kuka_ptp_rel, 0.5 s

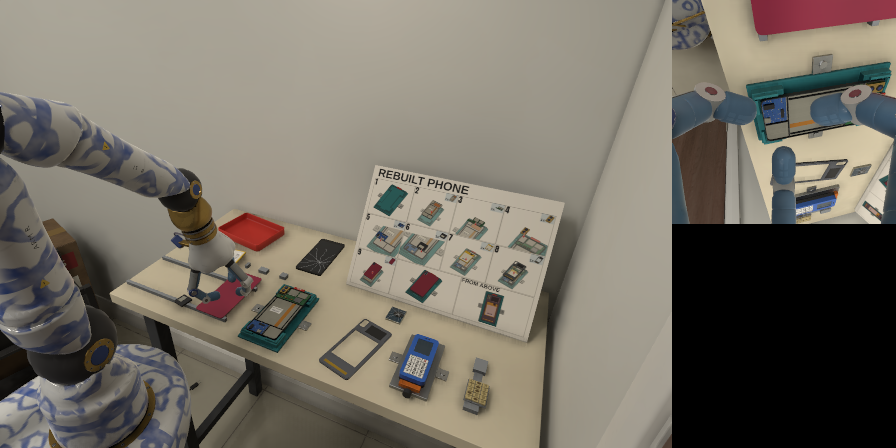R joints 8 -12 -4 143 -14 38 42, 333 -95 916, 17 -18 -97, 71 -66 25, 41, tips 0 -29 132, 24 14 132, -24 14 133. Torso joints 448. Base. Camera -260 -488 1479, 83 24 -51, 28 -96 2

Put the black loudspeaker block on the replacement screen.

PTP_REL {A1 -6.57, A2 13.13, A3 14.75, A4 -7.19, A5 0.72, A6 6.77, A7 25.09}
GRIP(40.6)
